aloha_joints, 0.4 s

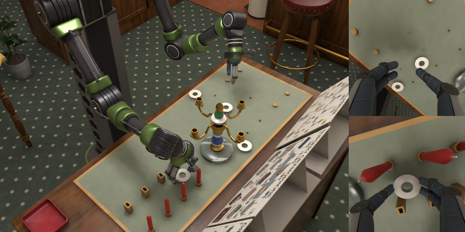R joints 6 34 74 40 -102 102, 669 -216 61, 1 -2 -100, -13 -99 2, 48, tips 0 -34 145, 12 32 146, -12 32 146. L joints 11 14 121 34 -107 142, 524 249 144, 0 0 -100, 71 -71 0, 37, tips 0 28 146, 12 -26 147, -12 -26 146. Torso joints 626. Base. Camera 1182 -725 1112, -50 48 -72, 72 70 -4
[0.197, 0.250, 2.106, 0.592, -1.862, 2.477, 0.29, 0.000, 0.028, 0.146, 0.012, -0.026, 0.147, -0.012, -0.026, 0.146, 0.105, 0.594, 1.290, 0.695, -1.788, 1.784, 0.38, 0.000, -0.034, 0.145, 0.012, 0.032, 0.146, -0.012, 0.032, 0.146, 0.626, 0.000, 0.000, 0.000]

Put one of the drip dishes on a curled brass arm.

[0.198, 0.249, 2.106, 0.592, -1.862, 2.477, 0.29, 0.000, 0.028, 0.146, 0.012, -0.027, 0.147, -0.012, -0.026, 0.146, 0.079, 0.663, 1.470, 0.690, -1.866, 2.103, 0.26, 0.000, -0.020, 0.142, 0.012, 0.021, 0.144, -0.012, 0.022, 0.144, 0.626, 0.000, 0.000, 0.000]
